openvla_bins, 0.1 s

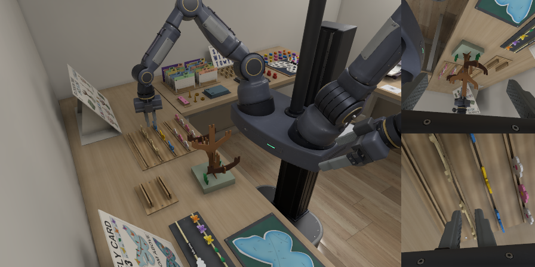R -213 -45 1124, 5 82 57, 97 -18 17, 18. L 326 47 631, -49 36 79, -64 47 -61, 110. Base. Camera 731, -4 -81 -58

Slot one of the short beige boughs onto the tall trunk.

119 131 143 128 117 121 42 128 128 128 128 128 128 255 128 128 128
